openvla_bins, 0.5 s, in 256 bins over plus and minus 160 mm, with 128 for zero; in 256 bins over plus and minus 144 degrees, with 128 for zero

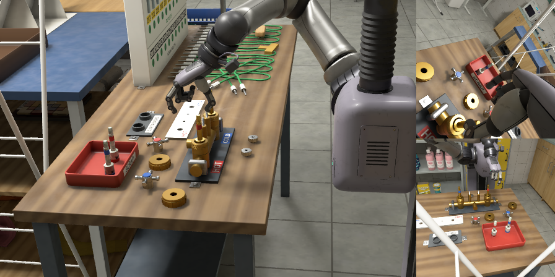R -37 -62 1325, 6 89 45, -100 5 4, 40, tips 13 4 98, 13 76 99, 6 37 61, -8 34 55. Base. Camera 1495, -6 -89 -44

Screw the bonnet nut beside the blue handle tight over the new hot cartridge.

106 218 104 125 83 105 134 128 128 128 128 128 128 128 128 128 128 128 129 128 128 128
